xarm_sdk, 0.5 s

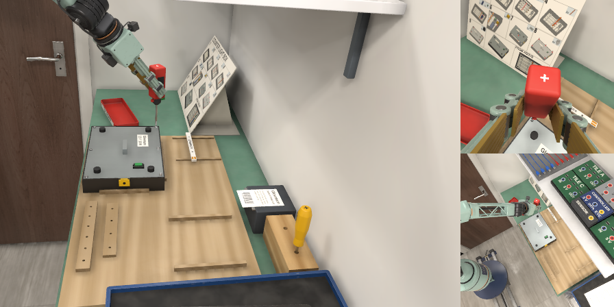R 900 138 208, 55 31 -78, 49 -87 0, 41. Base. Camera 834 -1203 739, 22 84 -49, 98 -19 10
arm.set_servo_cartesian([899.7, 137.6, 208.3, 179.7, -38.9, 29.8])
arm.set_gripper_position(200)
base.move(0.0, 0.0, 0.0)

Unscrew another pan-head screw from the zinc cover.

arm.set_servo_cartesian([899.2, 137.5, 201.6, 179.5, -38.1, 30.0])
arm.set_gripper_position(153)
base.move(0.0, 0.1, 0.0)
